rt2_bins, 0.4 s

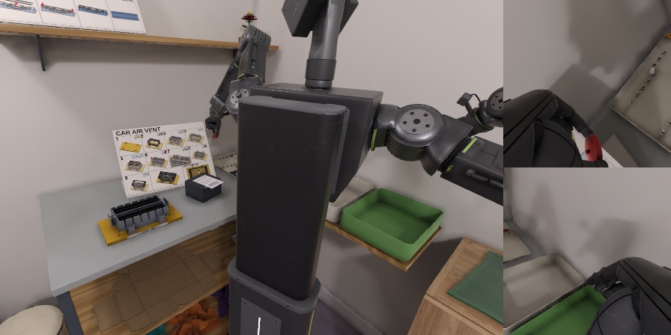R 324 -266 360, -11 51 -85, 98 18 -2, 81, tips 13 -10 103, 18 89 104, 3 90 105, -11 90 102, -24 88 86. L 387 592 224, 2 5 -100, -52 -85 -6, 16, tips 13 -20 104, 13 -59 105, 5 -38 54, -9 -35 48, -18 -35 44. Base. Camera -553 -192 578, 79 47 -40, 53 -85 4

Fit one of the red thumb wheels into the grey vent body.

0 128 127 128 128 128 128 0 128 128 128 128 128 128 128 128 128 128 128 128 128 128 128 128 127 128 128 128 128 253 128 128 128 128 128 128 128 128 128 128 128 128 128 128 128 53 95 167
